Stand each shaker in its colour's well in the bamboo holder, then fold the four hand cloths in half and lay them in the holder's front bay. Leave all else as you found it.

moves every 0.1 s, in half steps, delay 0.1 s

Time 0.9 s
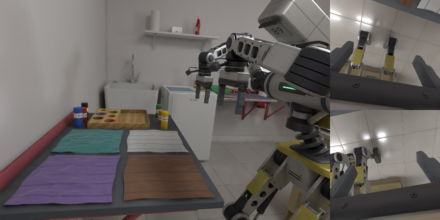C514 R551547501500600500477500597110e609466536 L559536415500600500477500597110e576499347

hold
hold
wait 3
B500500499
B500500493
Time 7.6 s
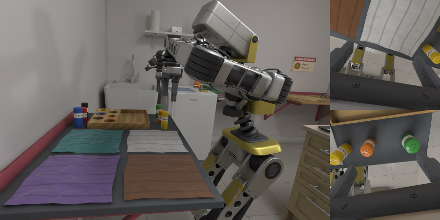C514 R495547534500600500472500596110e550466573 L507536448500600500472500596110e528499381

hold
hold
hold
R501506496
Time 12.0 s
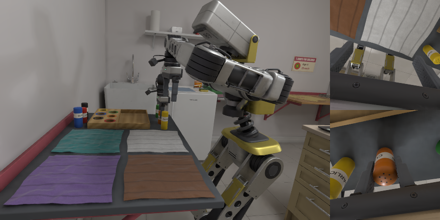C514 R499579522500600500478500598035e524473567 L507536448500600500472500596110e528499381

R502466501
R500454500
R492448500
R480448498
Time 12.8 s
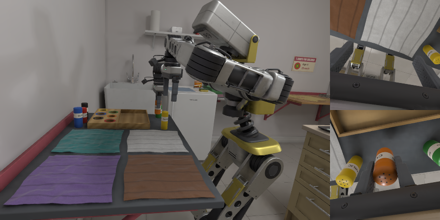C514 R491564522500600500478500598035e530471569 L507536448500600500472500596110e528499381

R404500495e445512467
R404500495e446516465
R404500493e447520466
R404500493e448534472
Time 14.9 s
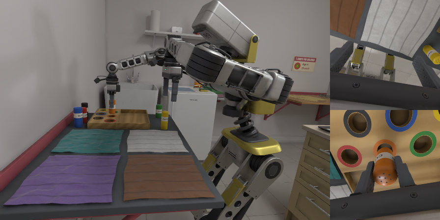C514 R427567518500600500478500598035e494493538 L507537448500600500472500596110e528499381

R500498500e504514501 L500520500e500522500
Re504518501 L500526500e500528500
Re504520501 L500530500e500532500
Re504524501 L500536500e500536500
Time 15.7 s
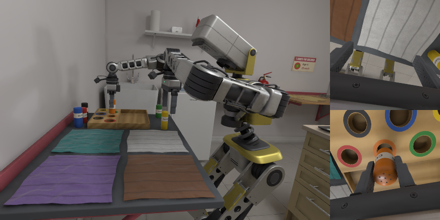C514 R427567518500600500478500598035e496503538 L507551448500600500472500596110e528513381

R500500500e502520499 L500526500e500526500
Re500516500 L500520500e500520500
L500512500e501510498
Le500504500
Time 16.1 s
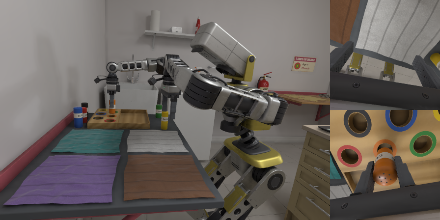C514 R427567518500600500478500597035e496506538 L507555448500600500472500596110e528517381

hold
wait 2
R498502499 L500500500
R498504499
R498508499
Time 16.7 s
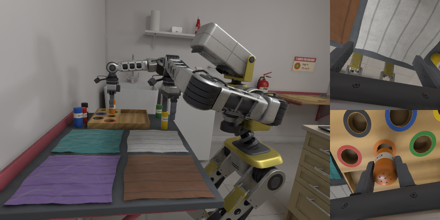C514 R427567518500600500478500598035e496506538 L507555448500600500472500596110e528518381

R500510500
R500514500
R498514499
R498514499
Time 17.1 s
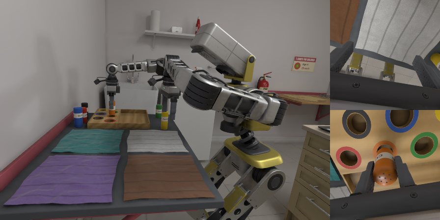C514 R427569518500600500478500598035e496507538 L507555448500600500472500596110e528518381

R498514499
R500514500
R500514500
R502514501
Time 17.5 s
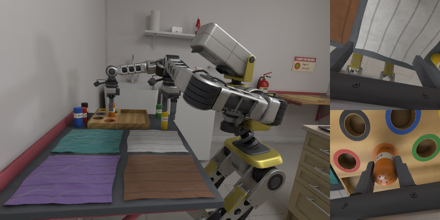C514 R427572518500600500478500598035e495509538 L507555448500600500472500596110e528518381

R502514501
R500514500
R500514500
R500512500
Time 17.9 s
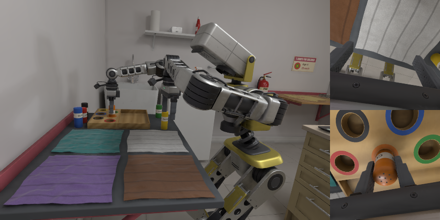C514 R427575518500600500478500598035e495510539 L507555448500600500472500596110e528518381

R499510502
R499508502
R500504500
hold
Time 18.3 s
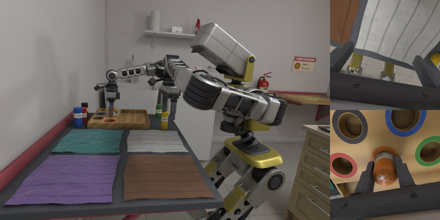C514 R427578518500600500478500598035e495511539 L507555448500600500472500596110e528518381

R500500500
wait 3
R500500500501500498519
hold
R501500498500500500500
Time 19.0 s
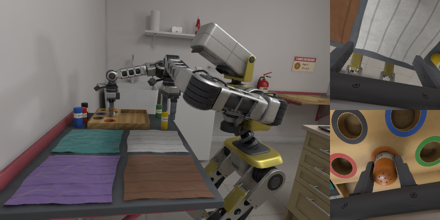C514 R427578518500600500478500598052e495511539 L507555448500600500472500596110e528518381

R501500498
R500500500500500500504
hold
hold
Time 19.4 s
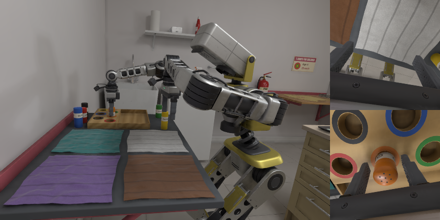C514 R427578518500600500478500598058e495511538 L507555448500600500472500596110e528518381

R500496500
R500490500
R500478500
R500466500
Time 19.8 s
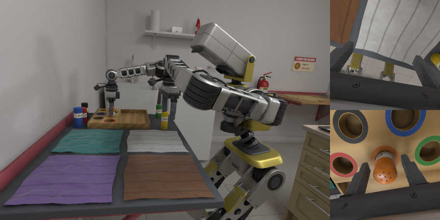C514 R427576518500600500478500598058e495510538 L507555448500600500472500596110e528518381

R502454501
R504446501500500500503
R507444504
R512446510500500500507
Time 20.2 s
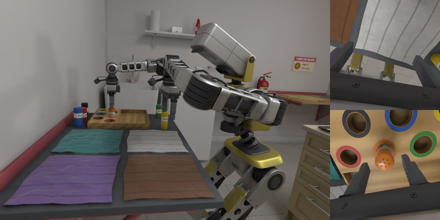C514 R427566518500600500478500598061e496507538 L507555448500600500472500596110e528518381

R517456513
R519464514
R515474513
R510484509
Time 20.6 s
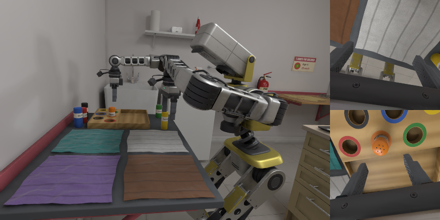C514 R431557521500600500478500598066e499502541 L507555448500600500472500596110e528518381

R507494504
hold
R500500500
hold
hold
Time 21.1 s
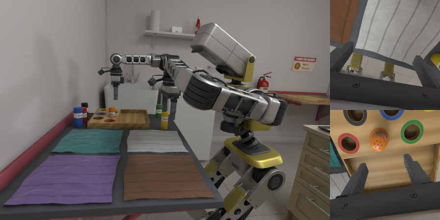C514 R432556522500600500478500598066e501501543 L507555448500600500472500596110e528518381

R499498502
R502494507
R504490514501502502500
R506484523503504503500
R506478529505504504500
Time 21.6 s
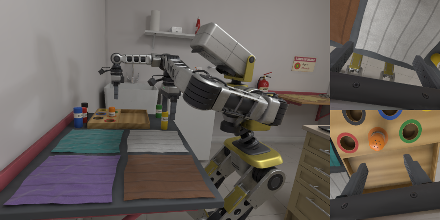C514 R432555523500600501478499598066e501500544 L507555448500600500472500596110e528518381

R510472536508506502500e518478511
R515468542507506504500e520474516
R518464547507508504500e527474520
R521462556507508504500e532476526
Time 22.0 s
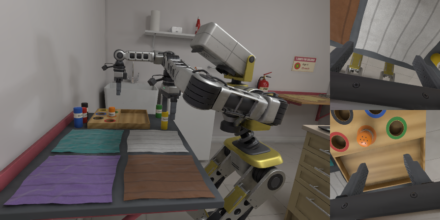C514 R434549530497600505482494598066e505496547 L507555448500600500472500596110e528518381

R526462562507510504500e535476529
R533462566508512502500e541476531
R539462568508512502500e544478534
R544464571508512502500e549480537
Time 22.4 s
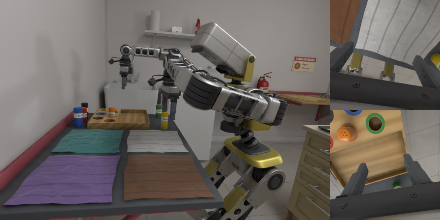C514 R440541543495599511490489599066e513491553 L507555448500600500472500596110e528518381

R550470573506514502500e553484539
R554474572504514501500e555488539
R558480571502514501500e557494542
R561488568502514501500e559498542
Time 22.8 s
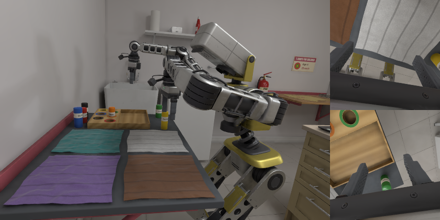C514 R450534559494599515500485599066e524487562 L507555448500600500472500596110e528518381

R565498563501514498500e559504542
R567506557499512498500e557510540
R566512551497512497500e557516540
R565520542495510494500
